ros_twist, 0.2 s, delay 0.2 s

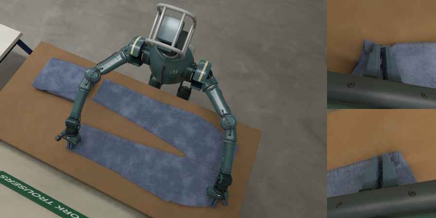R 756 -374 18, 67 -5 -74, -7 -100 1, 6. L 692 560 19, 70 9 -71, 13 -99 1, 7. Base. Camera 633 221 1181, -29 -13 -95, -41 91 0

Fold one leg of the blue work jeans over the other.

right_twist: {linear: {x: -0.011, y: 0.031, z: 0.099}, angular: {x: -0.01, y: -0.13, z: 0.01}}
right_gripper: {position: 0.007}
left_twist: {linear: {x: -0.007, y: -0.026, z: 0.076}, angular: {x: 0.00, y: -0.13, z: -0.05}}
left_gripper: {position: 0.001}
cmd_vel: {linear: {x: 0.000, y: 0.000}, angular: {z: 0.00}}
